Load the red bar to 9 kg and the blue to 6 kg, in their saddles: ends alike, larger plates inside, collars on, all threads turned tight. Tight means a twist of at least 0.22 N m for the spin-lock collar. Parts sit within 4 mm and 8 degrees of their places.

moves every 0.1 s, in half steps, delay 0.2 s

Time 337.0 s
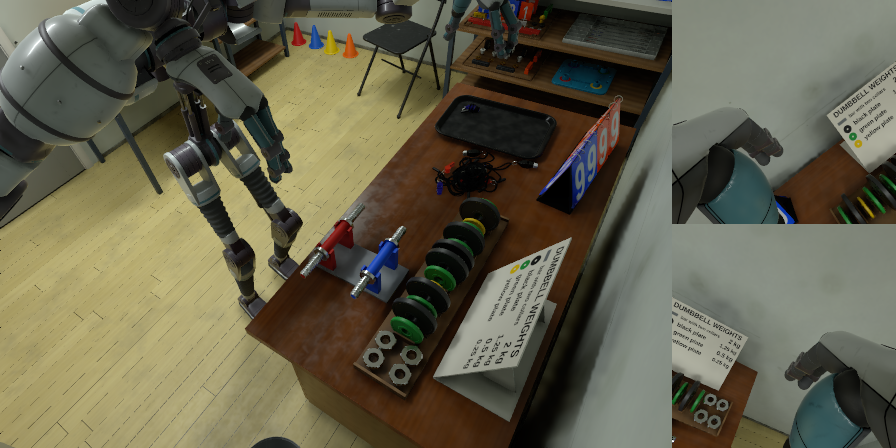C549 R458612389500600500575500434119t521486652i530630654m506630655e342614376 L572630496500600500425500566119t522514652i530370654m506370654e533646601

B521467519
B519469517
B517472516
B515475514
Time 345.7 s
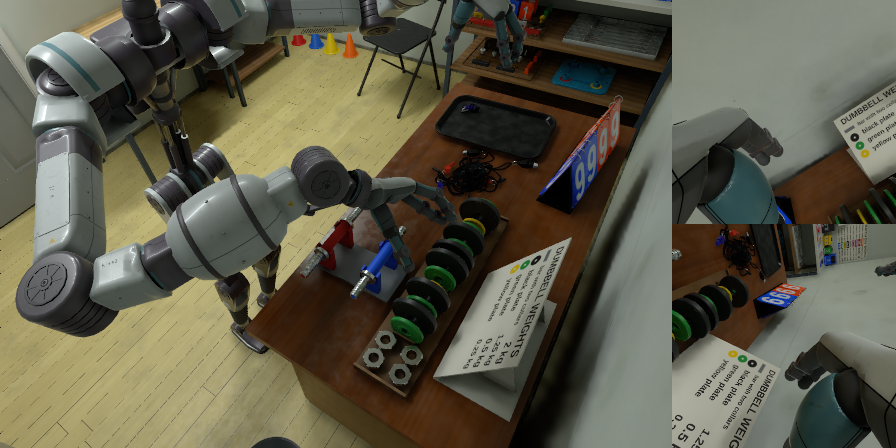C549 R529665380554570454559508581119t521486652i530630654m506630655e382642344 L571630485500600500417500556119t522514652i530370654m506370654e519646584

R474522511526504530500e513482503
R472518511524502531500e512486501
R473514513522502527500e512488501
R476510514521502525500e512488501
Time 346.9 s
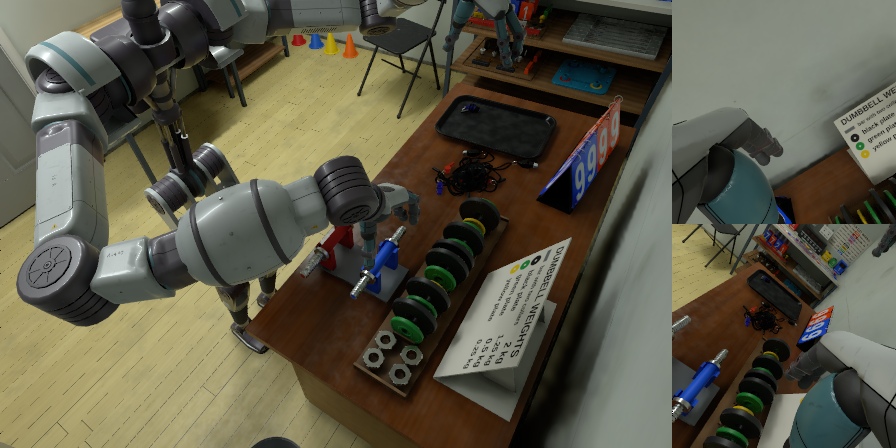C549 R512673390507600493559502581119t521486652i530630654m506630655e388634344 L571630485500600500417500556119t522514652i530370654m506370654e519646584

R492492506506500508500e504494503
R494496505505500506500e503496501
R495498503504498504500e502498499
hold
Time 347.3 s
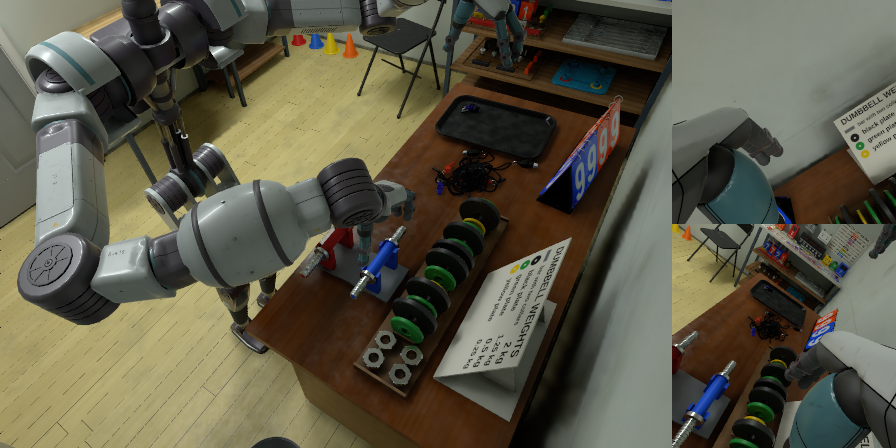C549 R510672391501600498559501581119t521486652i530630654m506630655e389633344 L571630485500600500417500556119t522514652i530370654m506370654e519646584

R500498500
hold
hold
hold
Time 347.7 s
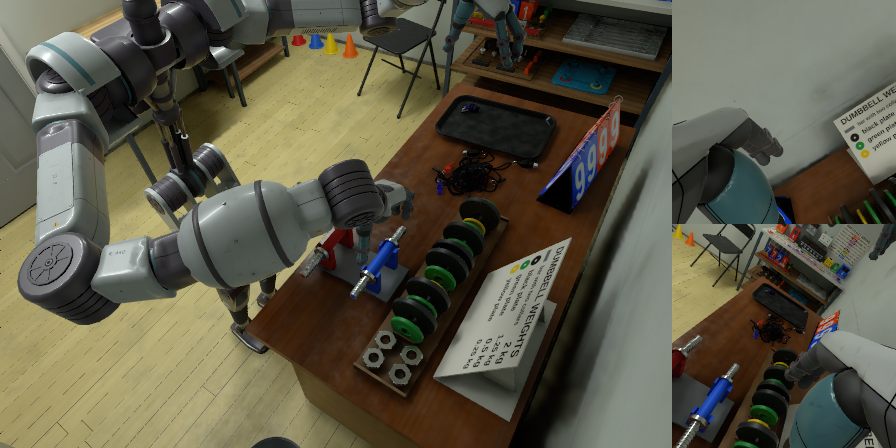C549 R510672391500600500558500582119t521486652i530630654m506630655e389633344 L571630485500600500417500556119t522514652i530370654m506370654e519646584

L504512498t500497501i500503501m500503500
L506528495500502500500t500494501i500506501m500507500
L511556490501512497500t500491501i500509501m500510500
L514574488502522495500t500490500i500510500m500511500
L514580488501530493500t500490500i500510500m500510500
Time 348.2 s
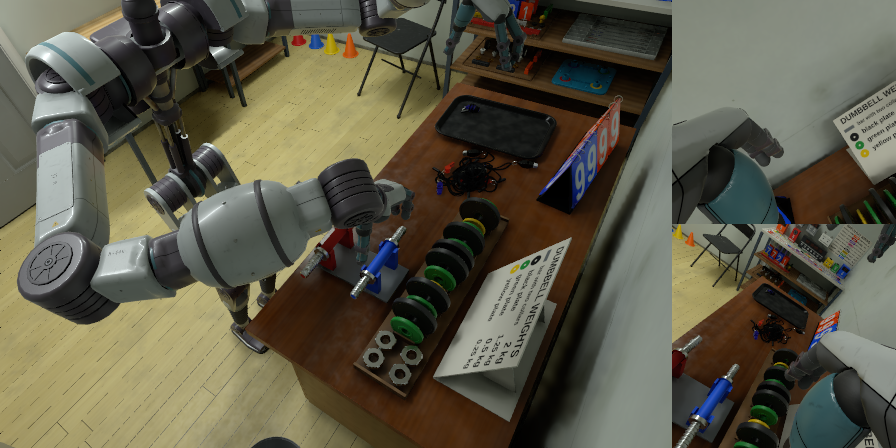C549 R510672391500600500558500582119t521486652i530630654m506630655e389633344 L572633484500600500418500557113t522509653i530376655m506375654e518649585

L514574488500534491500t499489500i500510500m500510500
L513570489500538491500t500489500i500510500m500511500
L513570489500538491500t500489500i500510500m500511500
L513570489500538491500t500489500i500511500m500511500
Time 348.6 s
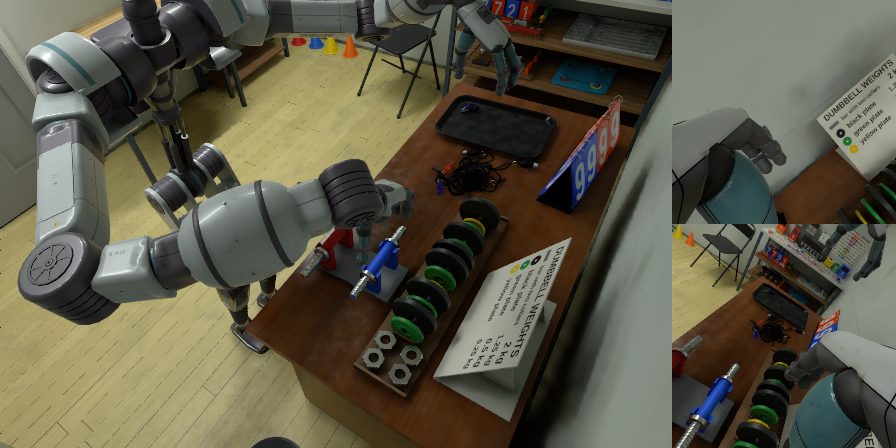C549 R510672392500600500558500582119t521486652i530630654m506630655e389633344 L575647482505600501430503572090t522498653i530387655m506386654e515654589

L513570489500538491500t500489500i500511500m500511500
L513570489500538491500t500490500i500511500m500511500
L513568489500538491500t500491500i500511500m500511500
L513568489502538490500t500491500i500507500m500511500
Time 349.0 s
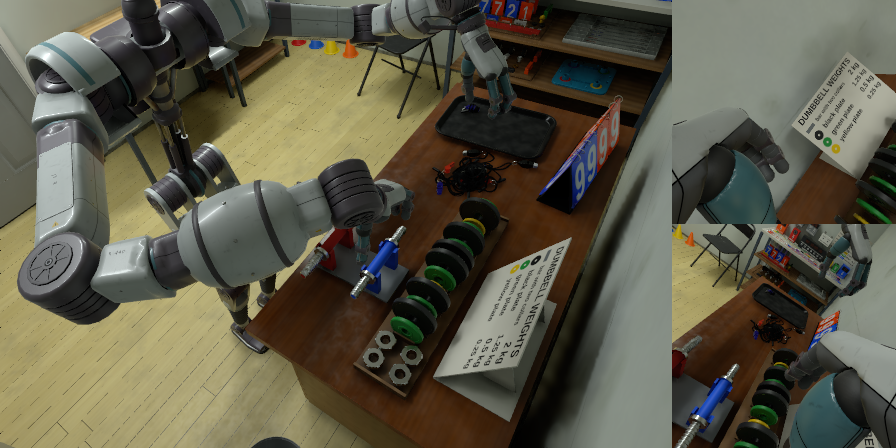C549 R510672391500600500558500582119t521486652i530630654m506630655e389633344 L578664480512599499457506590060t521482653i530402655m506402655e511661592

L513570489502538490500t500491500i500506500m500505500
L513570487500538491500t500502500i500502500m500501500
L514570488500538491500t501493498i500509498m500503499
L513570489502538490500t499500500i500502500m500502500
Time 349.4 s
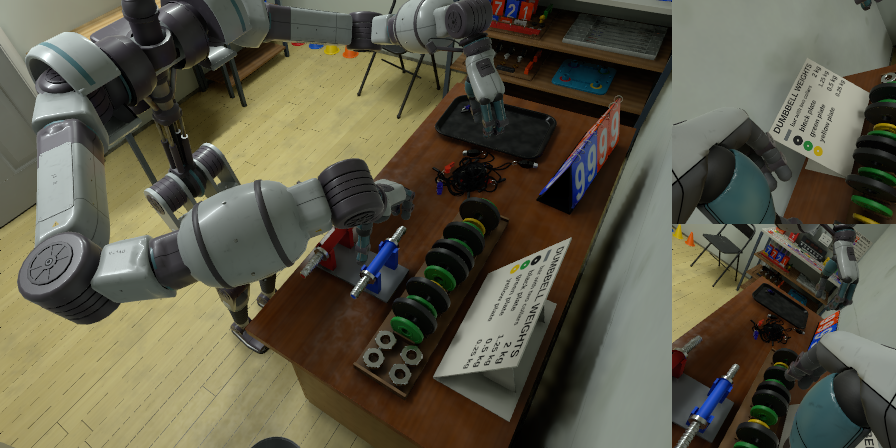C549 R510672392500600500558500582119t521486652i530630654m506630655e389633344 L581676478518598496480507598040t521473653i530411655m506413655e510665592

L513570489503538492500t500496500
L513570489503538492500t501490498i500506499m500503499
L515568490502538490500t500500501i500499500m499500500
L513570489502538490500t500501501m500499500
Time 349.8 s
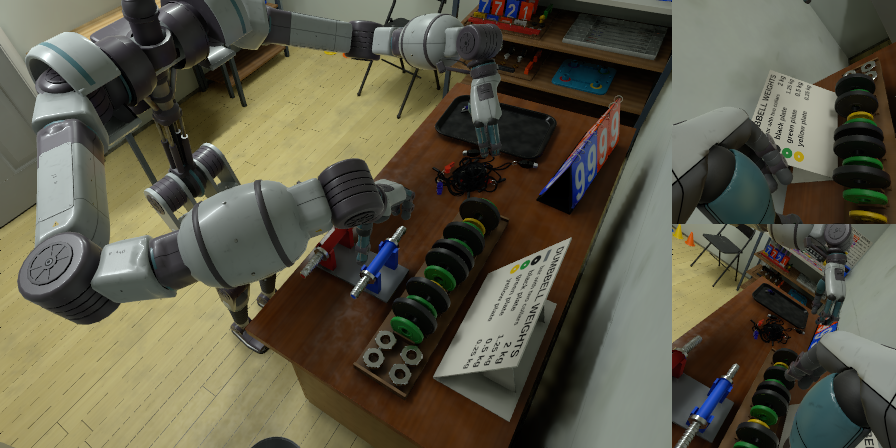C549 R510672392500600500558500582119t521486652i530630654m506630655e389633344 L584691475522597492508507599035t521471653i530416655m506415654e509671588

L513568491502536490500
L513570489502538490500
L515572490502538490500
L516576488503532492500e506512457
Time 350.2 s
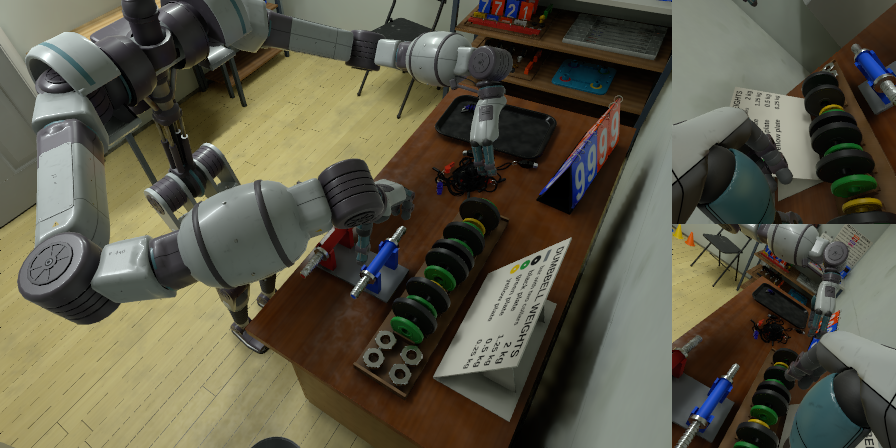C549 R510672391500600499558500582119t521486652i530630654m506630655e389633344 L587707473526595485538504593034t522469653i530415655m506415654e510677579

L516576488501524493500e505512460
L513562489502516495500e502512468
L508544494e501510479
L504518498
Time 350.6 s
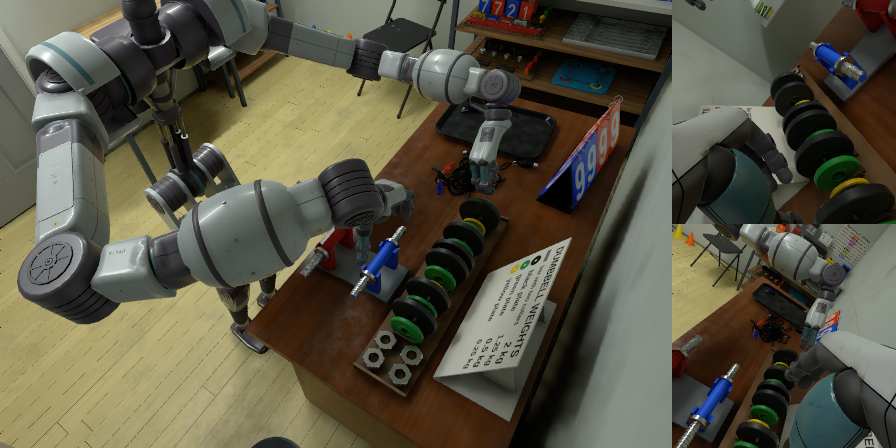C549 R510672391500600499558500582119t521486652i530630654m506630654e389632344 L590721470528594480556501583034t522469653i530415655m506414654e511679572

hold
hold
hold
hold
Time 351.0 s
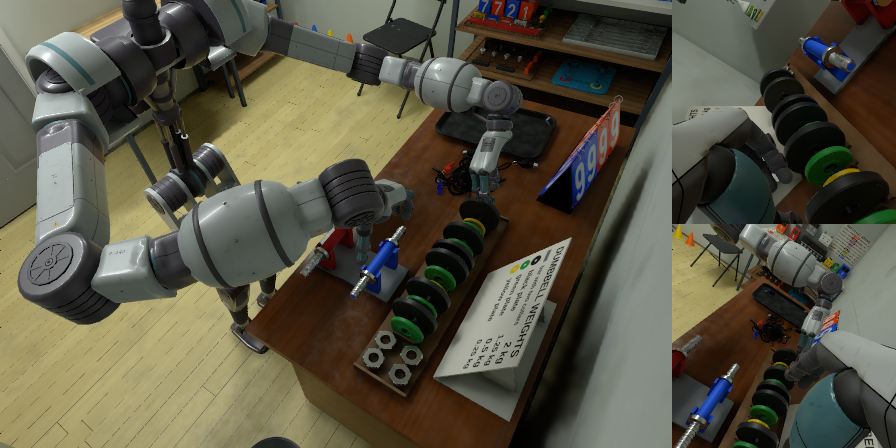C549 R510672392500600500558500582119t521486652i530630654m506630655e389633344 L591726469528594480558500581034t522469653i530415655m506414654e511680570

hold
R504512500t500502501i500499501m500498500 L496506504
R510526497t500505501i500495501m500495500 L491516509
R521552494t500508501i500492501m500492500 L487532513
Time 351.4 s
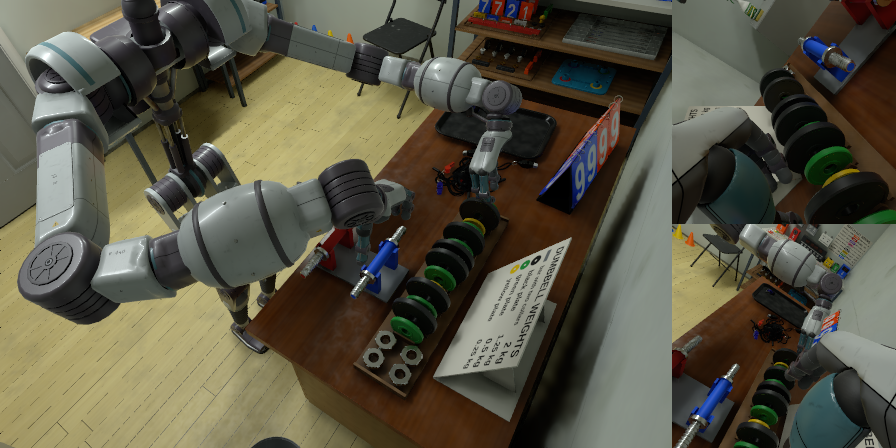C549 R510672391500600500558500582119t521486652i530630654m506630655e389633344 L591726469528594480558500581034t522469653i530415655m506414654e511680570

R532570493t500509501i500491500m500490500 L487540513498498501500
R540590491t500510500i500495498m500489500e529538517 L491542509
R544596489t500510500i500497498m500489500e532538520 L497540504
R544598490t500511500i500496499m500489500e536542523 L500534500
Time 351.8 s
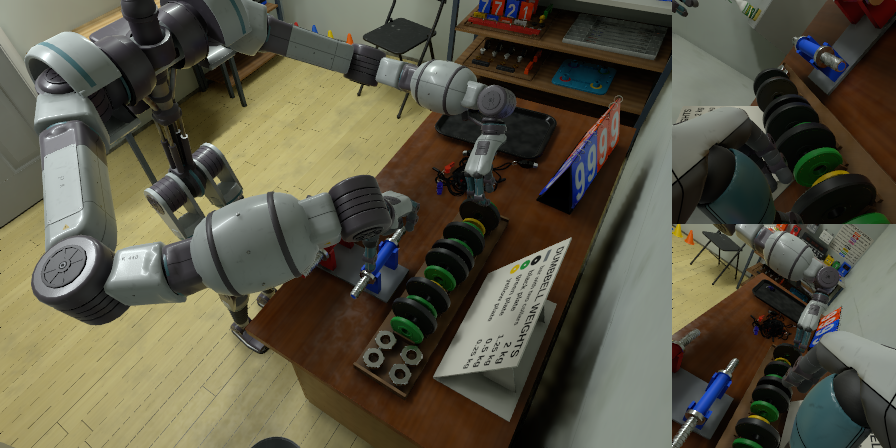C549 R515684390500600500558500582102t522496653i530617657m506620654e394640347 L588733472528594480557500582034t522469653i530415655m506414654e508684573

R543602488500500500500t500511500i500493500m500489500e537546526 L499534498
R543604488t500511500i500490500m500489500e539548530 L499530498
R544598489t500510500i500490500m500489500e538544532 L500518500t500497500i500502500m500501500
R541592489t500510500i500490500m500489500e538540532 L500510500t500494500i500505500m500504500
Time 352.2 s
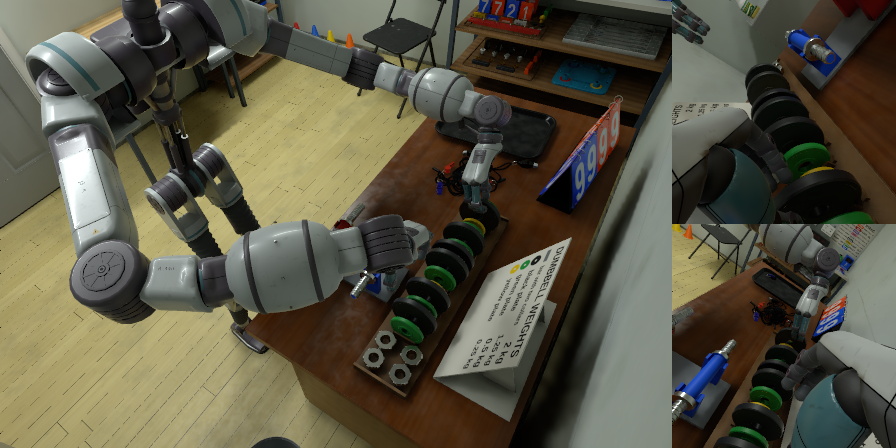C549 R523702388499600500558500582082t522508653i530612655m506608654e400646351 L588740472528594480557500582034t522469653i530415655m506414654e507685572

R536584491t500509500i500489500m500489500e534538532
R525560492t500509500i500489500m500489500e526526525 L500500500t500495500i500505500m500504500
R516538497t500509500i500489500m500495500 Lt500495500i500505500m500504500
Rt500508500i500493500m500495500 L498500501t500495500i500505500m500504500
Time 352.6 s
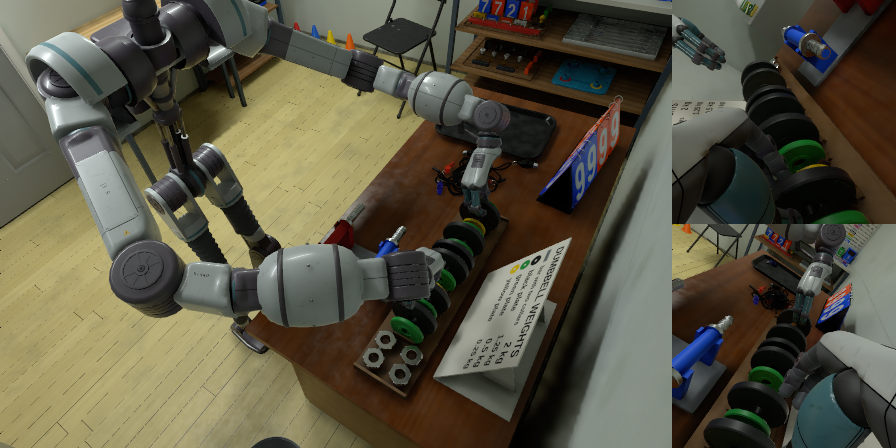C549 R531721386499600501558500582056t522520653i530599655m506594654e408655358 L588743472528594480557500582026t522464653i530419655m506418654e506686572

R501506502t500503500i500495500 Lt500495500i500505500m500504500
Rt500503500i500496500 Lt499500500i500505500m500504500
Rt500507498i500494499m500497499 Li500505500m500504500
Rt500501500i500499500m500499500 Li500500499m500504500
